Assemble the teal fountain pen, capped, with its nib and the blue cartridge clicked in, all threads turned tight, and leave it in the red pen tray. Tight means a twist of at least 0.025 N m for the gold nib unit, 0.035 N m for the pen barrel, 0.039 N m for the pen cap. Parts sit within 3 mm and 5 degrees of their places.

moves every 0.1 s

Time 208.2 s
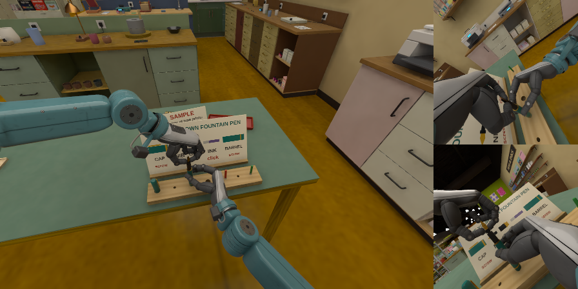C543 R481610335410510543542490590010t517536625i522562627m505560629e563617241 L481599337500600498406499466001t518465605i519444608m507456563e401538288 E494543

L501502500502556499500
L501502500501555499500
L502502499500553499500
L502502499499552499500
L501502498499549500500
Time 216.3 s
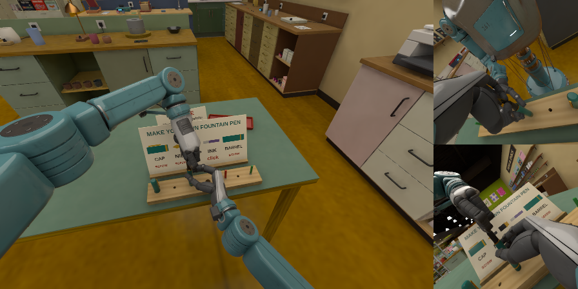C543 R481610335410510543542490590010t517536625i522562627m505560629e563617241 L481599336501600499444502583001t518465606i519444608m507455563e438548299 E494543

hold
hold
L500500500t500498499i500503498
Lt500499500i500501500
Lt500501500i500499500
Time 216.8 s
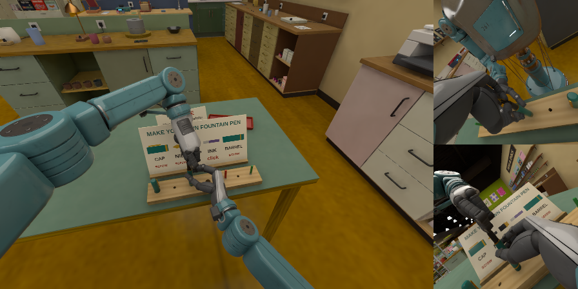C543 R481610335410510543542490590010t517536625i522562627m505560629e563617241 L482599336500600499445501583001t517466606i519444608m507455563e438548299 E494543

L500500501500498501500t500502500i500498500
L500500501500489501500t500503501i500498500
L500500501500478501500t500503501i500497500
L499500501500465501500t500503500i500496500
L499500501500455501500t500501500i499495500m500500502e446502488
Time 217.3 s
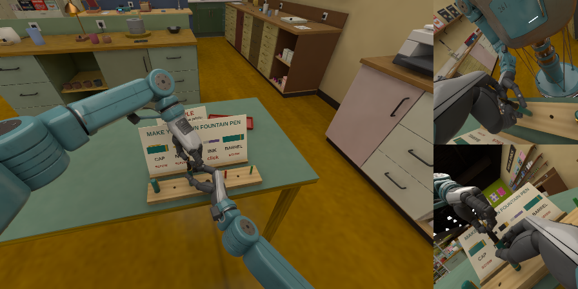C543 R481610335410510543542490590010t517536625i522562627m505560629e563617241 L481599337498600499417499556007t517470606i519439608m507455563e427549297 E494543

L498500501500450500500i499497500m500501506
L498499501501449500500
L498500501501450500500m499500506e458490482
L499500500501452499500m499500506
L499500500500456499500
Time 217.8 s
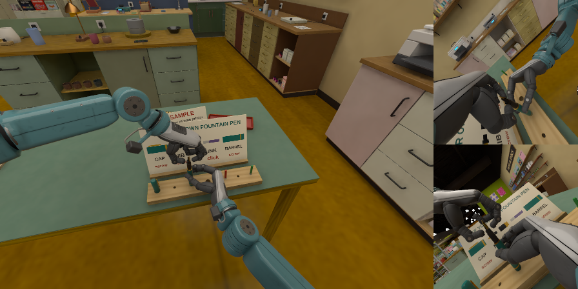C543 R481610335410510543542490590010t517536625i522562627m505560629e563617241 L481599337498600499405498469008t517469607i518437608m506456572e403545289 E494543

L499499500500459499500
L499499500500460500500m500500502
L499500499500459500500
L500500500500459500500
L500500500500456500500
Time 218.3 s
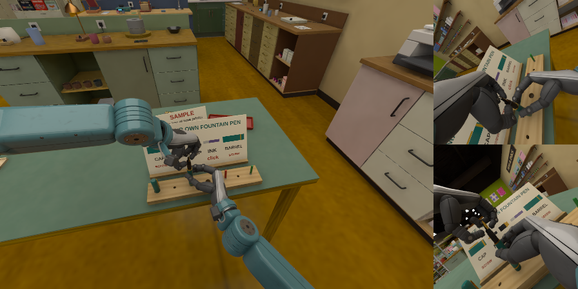C543 R481610335410510543542490590010t517536625i522562627m505560629e563617241 L480599337499600498451498413008t517469607i518437608m506457574e401539288 E494543

L499500500501451501500
L499500499501449501500
L500500499501448501500
L500500499500448501500e542503516
L500500499500448501500
